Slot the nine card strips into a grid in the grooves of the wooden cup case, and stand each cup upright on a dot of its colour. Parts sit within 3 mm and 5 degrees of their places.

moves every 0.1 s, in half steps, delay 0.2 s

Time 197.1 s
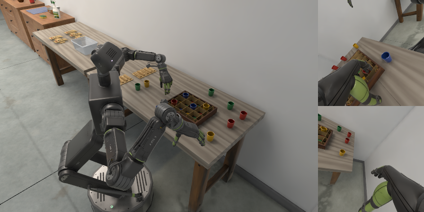C538 R529680417501600500598499522096t515488623i521606624m504606625r487607622l472604602e462682375 L505726590500600500454500589078t515500624i524407625m506407625r490460566l479461559e426680638

L460496558500464500500
L462498558500464500500
L462500558500464500500
L460502560500464500500
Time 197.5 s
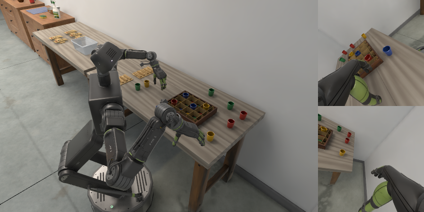C538 R529680417501600500598499522096t515488623i521606624m504606625r487607622l472604602e462682375 L496725602500600500431500573078t515500624i524407625m506407625r490460566l479461559e408680638

L460502560500462500500
L458502562500462500500e436502483
L458504562500464500500e440504480
L457506565500464500500e441502476
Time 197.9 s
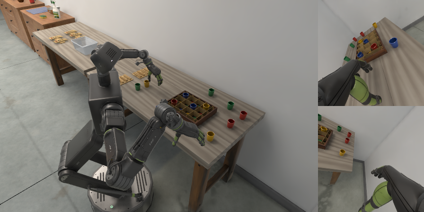C538 R529680417501600500598499522096t515488623i521606624m504606625r487607622l472604602e462682375 L487726616500600500414500550078t515500624i524407625m506407625r490460566l479461559e393679634

L455506567500464500500e442500474
L451506568500464500500e446500473
L451508566500464502500
L458506560500466502500
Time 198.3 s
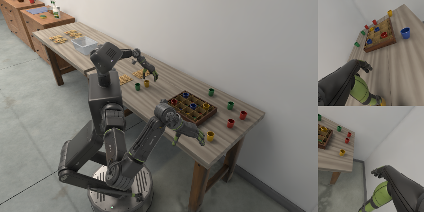C538 R529680417501600500598499522096t515488623i521606624m504606625r487607622l472604602e462682375 L477727631500600499403501525078t515500624i524407625m506407625r490460566l479461559e380680628

L466508549500472500500
L479512530500484500500
L489516516500494500500
L497510507502498500500
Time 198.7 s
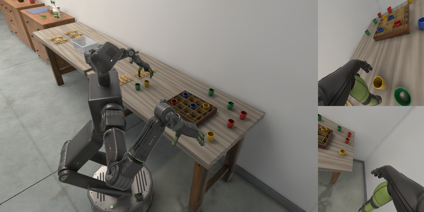C538 R529680417501600500598499522096t515488623i521606624m504606625r487607622l472604602e462682375 L469729641500600499400500505077t515500624i524407625m506407625r490460566l479461559e373679624

L500504502
hold
hold
hold
hold
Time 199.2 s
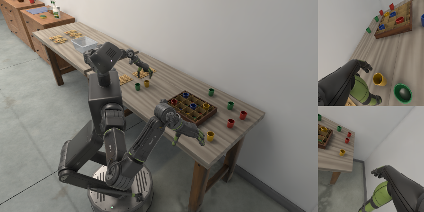C538 R529680417501600500598499522096t515488623i521606624m504606625r487607622l472604602e462682375 L468731642501600500400501504077t515500624i524407625m506407625r490460566l479461559e372679624

L504498499
L506500499
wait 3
L508508497t500490500i500511500m500510500
L513518496t500487500i500513500m500512500
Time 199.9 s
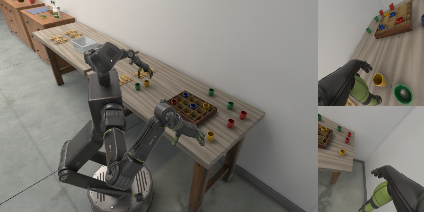C538 R529680417501600500598499522096t515488623i521606624m504606625r487607622l472604602e462682375 L469731642501600500400501504077t515500624i524407625m506407625r490460566l479461559e373679624

L517530493498500502500t500488500i500513500m500512500
L517538493t500489500i500512500m500512500
L511536496t500490500i500511500m500512500
L504526499t500491500i500505500m500505500
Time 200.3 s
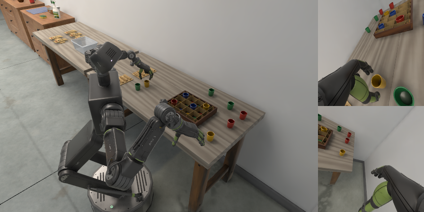C538 R529680417501600500598499522096t515488623i521606624m504606625r487607622l472604602e462682375 L471736641500600499400500504052t515487624i524421625m506419625r490460566l479461559e376678626

L500512500t500498500i500503500m500504500
Li500501500m500501500
Lt500495499i499503499m500503499r500500497l500500497
Lm500502499l501500497
